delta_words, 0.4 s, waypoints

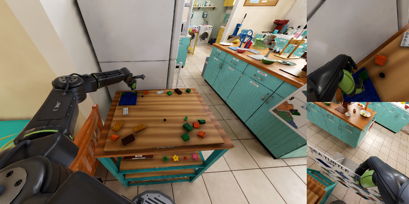R 640 76 134, -35 91 22, 93 32 18, 0, tips 15 40 124, 21 53 125, 5 54 125, -13 52 121, -27 50 109. L -151 473 674, 0 100 2, 0 2 -100, 15, tips 17 -25 106, 17 -68 107, 6 -43 74, -10 -40 66, -21 -39 60. Base. Head 24 41. Camera 1365, 0 66 75, 100 0 0

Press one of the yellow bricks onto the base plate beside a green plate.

R up 1 tipaway 0 open 1t501518493i499485493m500498499r501499500l501500499 L left 24 up 10 near 129 tipnear 1 ccw 27 close 1t499499500i500500500m500500500r500500500l500500499 B500500500
